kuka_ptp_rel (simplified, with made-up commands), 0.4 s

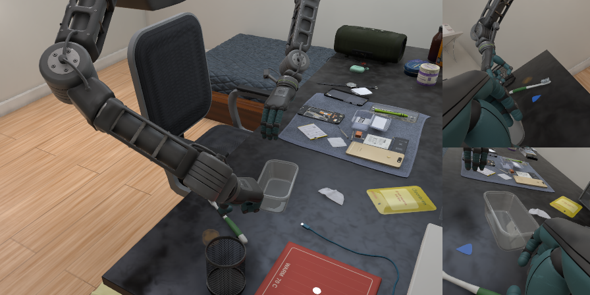R joints 10 57 -27 73 -75 65 113, 426 -414 815, -23 18 -96, 58 81 1, 16, tips 17 25 106, 17 69 108, 6 43 74, -10 40 66. L joints 72 20 -121 90 5 6 59, 390 -106 844, 1 -35 -94, -2 94 -35, 35, tips 15 -21 124, 21 -72 125, 4 -72 125, -12 -73 122. Torso joints 445. Base. Camera 725 -1093 1467, -37 75 -54, 90 43 -2

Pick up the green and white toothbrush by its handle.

R: PTP_REL {A1 -0.14, A2 0.01, A3 0.00, A4 0.15, A5 0.02, A6 -0.11, A7 0.06}
R: GRIP(16.6)
L: PTP_REL {A1 0.77, A2 -9.83, A3 -0.80, A4 -13.74, A5 2.11, A6 6.39, A7 3.21}
L: GRIP(35.4)
